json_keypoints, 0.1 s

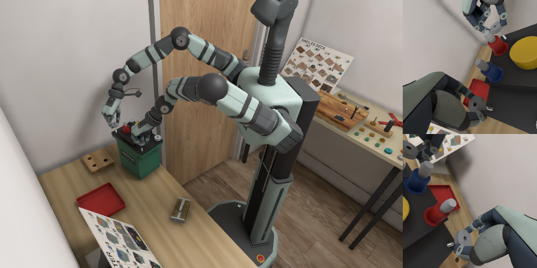R 632 -162 244, -1 0 -100, 65 76 0, 13, tips 13 22 104, 13 56 105, 6 38 52, -8 36 47. L 529 -26 245, 0 0 -100, -100 -1 0, 13, tips 13 -21 105, 13 -55 105, 6 -38 52, -9 -36 47. Base. Camera 522 793 974, -21 -73 -65, -97 23 6
{"right": {"points": [632.9, -162.5, 363.5, 621.4, -174.8, 243.6, 642.6, -150.1, 243.5], "thumb": [12.5, 22.2, 104.0], "index": [13.0, 56.3, 105.2], "middle": [5.7, 38.4, 52.4], "ring": [-8.3, 35.8, 46.7]}, "left": {"points": [529.4, -26.1, 365.0, 512.7, -26.7, 245.0, 545.6, -26.3, 245.0], "thumb": [13.1, -21.4, 104.5], "index": [13.1, -55.4, 105.3], "middle": [5.7, -38.3, 52.3], "ring": [-8.6, -35.5, 46.8]}, "base": [0.0, 0.0, 0.000]}

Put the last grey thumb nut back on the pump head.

{"right": {"points": [633.4, -163.7, 361.6, 626.1, -171.0, 241.6, 639.1, -155.9, 241.6], "thumb": [13.0, 29.7, 102.2], "index": [14.1, 48.5, 103.3], "middle": [5.8, 38.0, 52.8], "ring": [-8.2, 35.4, 47.0]}, "left": {"points": [529.8, -27.2, 363.2, 519.5, -27.7, 243.3, 539.5, -27.4, 243.2], "thumb": [13.2, -28.6, 102.3], "index": [14.1, -47.2, 103.2], "middle": [5.7, -37.9, 52.7], "ring": [-8.5, -35.1, 47.2]}, "base": [-0.1, 0.0, 0.000]}
